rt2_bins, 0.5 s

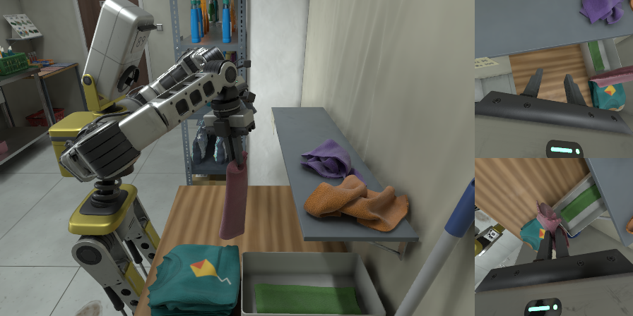R 437 -229 1206, 16 -3 -99, 88 -44 15, 8. L 474 66 1226, 56 -25 -79, -40 -91 0, 43. Base. Camera 462 -931 1559, -3 89 -45, 100 3 -1

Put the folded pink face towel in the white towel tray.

0 139 102 129 123 117 158 242 148 98 134 127 123 135 156 128 128 128
